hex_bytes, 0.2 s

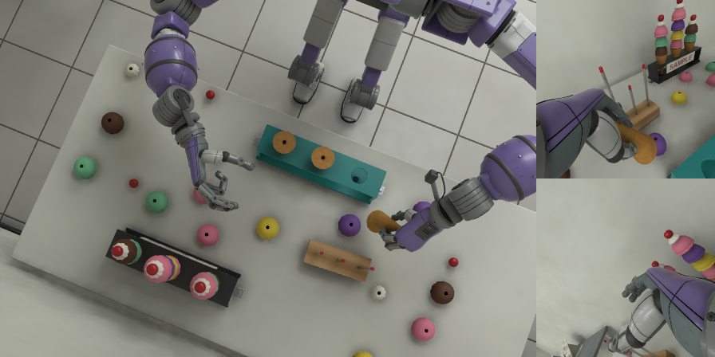R -62 1184 146, 93 0 -37, -37 0 -93, 69, tips 15 5 125, 24 89 126, 7 89 126, -10 40 66. L 278 1349 73, -28 94 18, 55 0 83, 24, tips 15 -27 124, 23 -66 125, 6 -66 125, -10 -41 57. Base. Camera 2256, 0 99 13, 100 0 0

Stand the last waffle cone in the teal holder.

8008008008008008004748008008008008008008008008008008008009B58127AD81E9DA7BBE91800800800800800800800800800800800800800800800
